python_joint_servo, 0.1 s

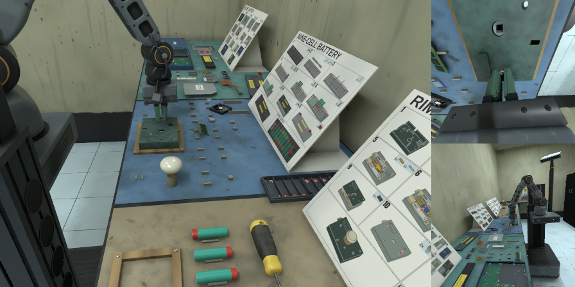R joints 65 28 123 -1 30 107, 214 -341 841, -1 0 -100, -14 99 0, 8. Torso joints 479. Base. Camera -597 -371 1225, 85 -15 -51, -15 -99 4
arm.servo_j([1.141, 0.482, 2.140, -0.023, 0.527, 1.876])
arm.gripper.move(0.008)
torso.move(0.479)
base.move(0.000, 0.000, 0.000)

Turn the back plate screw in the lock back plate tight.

arm.servo_j([1.141, 0.483, 2.139, -0.019, 0.528, 1.908])
arm.gripper.move(0.000)
